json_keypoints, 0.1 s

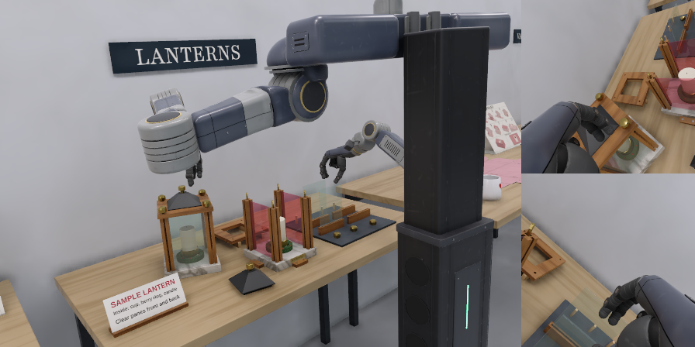R 488 -183 212, 28 9 -96, 91 29 29, 30, tips 15 24 125, 23 70 126, 6 69 126, -10 40 66, -22 39 60. L 411 341 325, 0 -1 -100, -85 52 0, 62, tips 15 -8 125, 24 -85 125, 6 -85 126, -10 -40 66, -21 -39 60. Base. Camera -669 716 591, 86 -46 -23, -49 -87 -8
{"right": {"points": [453.9, -194.2, 326.2, 464.8, -190.5, 204.2, 510.3, -176.2, 218.9], "thumb": [15.2, 24.4, 124.6], "index": [23.3, 69.6, 125.8], "middle": [6.0, 69.1, 125.6], "ring": [-9.6, 40.2, 66.3], "little": [-21.6, 39.1, 60.1]}, "left": {"points": [411.7, 341.6, 445.4, 376.2, 362.0, 325.3, 446.4, 319.2, 325.4], "thumb": [14.8, -7.9, 124.7], "index": [23.9, -85.1, 125.4], "middle": [6.1, -85.3, 125.5], "ring": [-9.8, -40.0, 66.1], "little": [-20.9, -39.3, 59.6]}, "base": [0.0, 0.0, 0.000]}

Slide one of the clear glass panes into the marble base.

{"right": {"points": [454.7, -197.1, 321.1, 465.2, -195.0, 199.0, 511.5, -183.0, 213.4], "thumb": [15.4, 24.7, 124.9], "index": [22.5, 69.9, 125.7], "middle": [6.1, 69.2, 125.6], "ring": [-10.2, 40.2, 65.8], "little": [-20.6, 38.6, 59.4]}, "left": {"points": [411.7, 341.7, 445.4, 376.3, 362.0, 325.3, 446.4, 319.2, 325.4], "thumb": [14.9, -7.4, 124.7], "index": [23.9, -85.3, 125.4], "middle": [6.0, -85.5, 125.6], "ring": [-9.9, -39.9, 65.8], "little": [-21.3, -39.3, 58.9]}}
